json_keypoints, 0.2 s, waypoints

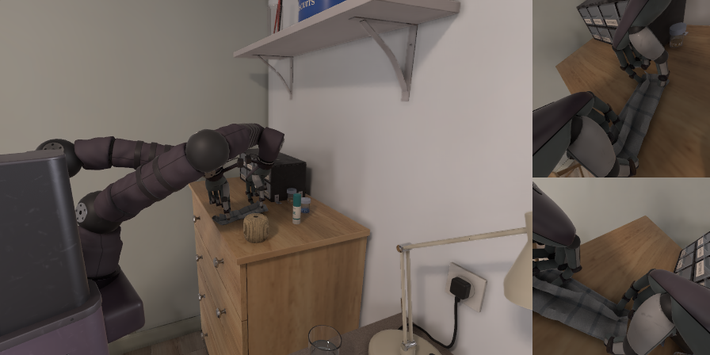R 36 -702 29, -20 7 -98, 97 -9 -21, 23, tips 15 14 140, 15 70 141, 7 35 80, -9 32 70, -22 32 62. L 22 -569 27, -25 -3 -97, -80 56 19, 24, tips 15 -14 140, 15 -70 141, 6 -35 80, -9 -32 70, -22 -32 62. Camera -785 -61 410, 74 -62 -26, -64 -77 0
{"right": {"points": [59.9, -711.0, 146.7, 14.5, -700.6, 34.0, 56.7, -704.4, 25.0], "thumb": [15.2, 13.9, 139.6], "index": [15.2, 69.8, 140.5], "middle": [6.6, 34.7, 79.6], "ring": [-8.8, 32.1, 69.8], "little": [-22.4, 31.8, 62.3]}, "left": {"points": [52.1, -565.3, 142.5, 4.1, -556.6, 30.7, 39.2, -581.1, 22.3], "thumb": [15.4, -13.8, 139.7], "index": [15.0, -70.0, 140.9], "middle": [6.4, -35.1, 79.6], "ring": [-8.8, -32.1, 70.2], "little": [-22.4, -31.7, 62.4]}}

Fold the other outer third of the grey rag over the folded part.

{"right": {"points": [57.2, -710.4, 151.1, 14.0, -700.4, 37.5, 56.3, -704.2, 29.3], "thumb": [14.6, 13.4, 139.6], "index": [14.8, 70.1, 140.4], "middle": [6.5, 34.7, 79.7], "ring": [-8.9, 32.0, 69.8], "little": [-22.4, 31.8, 62.1]}, "left": {"points": [49.9, -564.5, 147.1, 3.5, -556.9, 34.6, 38.6, -581.5, 26.9], "thumb": [14.9, -13.3, 139.7], "index": [15.0, -69.8, 140.8], "middle": [6.4, -35.1, 79.7], "ring": [-8.8, -32.0, 70.6], "little": [-22.5, -31.7, 62.5]}}
